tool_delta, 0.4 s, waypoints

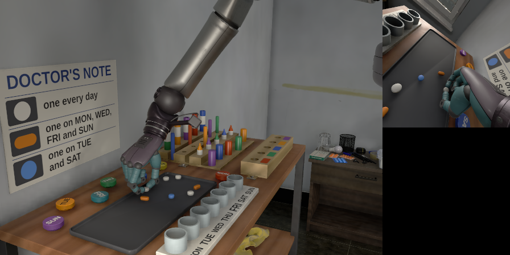R -110 361 815, 0 100 0, -60 0 -80, 3, tips 17 33 106, 19 59 107, 7 43 70, -9 40 62, -21 40 56. Base. Camera 362, 0 24 97, 100 0 0

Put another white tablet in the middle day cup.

R547503475500500526497t501503499i500497498m500500495r500500496l501501497 B500500500
